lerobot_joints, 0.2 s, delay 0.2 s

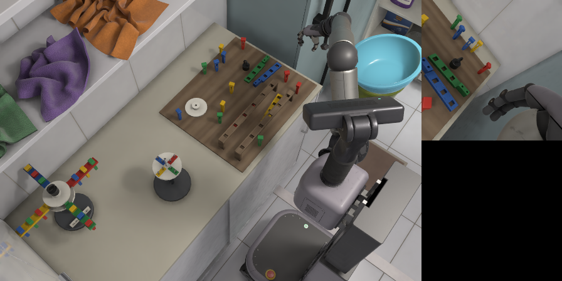R joints 148 19 -56 89 63 -52 -92, 430 -499 981, -1 0 -100, 100 0 -1, 40, tips 13 12 105, 20 63 105, 5 66 105, -8 34 56. Torso joints 701. Base. Camera -22 568 2282, 33 -34 -88, -77 -63 -4
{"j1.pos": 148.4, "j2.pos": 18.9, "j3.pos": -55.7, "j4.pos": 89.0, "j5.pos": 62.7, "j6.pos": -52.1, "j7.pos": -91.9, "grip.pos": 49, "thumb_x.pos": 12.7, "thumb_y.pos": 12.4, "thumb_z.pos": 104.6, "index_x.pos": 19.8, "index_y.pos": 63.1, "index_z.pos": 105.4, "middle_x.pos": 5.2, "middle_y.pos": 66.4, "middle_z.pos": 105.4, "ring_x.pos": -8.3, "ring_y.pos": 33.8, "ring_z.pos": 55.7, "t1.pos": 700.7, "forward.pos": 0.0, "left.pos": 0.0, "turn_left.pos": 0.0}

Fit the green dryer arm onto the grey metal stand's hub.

{"j1.pos": 124.4, "j2.pos": 23.8, "j3.pos": -37.3, "j4.pos": 68.8, "j5.pos": 68.5, "j6.pos": -41.8, "j7.pos": -84.1, "grip.pos": 38, "thumb_x.pos": 12.7, "thumb_y.pos": 19.8, "thumb_z.pos": 103.6, "index_x.pos": 19.8, "index_y.pos": 59.1, "index_z.pos": 105.0, "middle_x.pos": 5.1, "middle_y.pos": 58.5, "middle_z.pos": 104.4, "ring_x.pos": -8.4, "ring_y.pos": 33.8, "ring_z.pos": 55.4, "t1.pos": 700.8, "forward.pos": -0.2, "left.pos": 0.1, "turn_left.pos": 0.0}
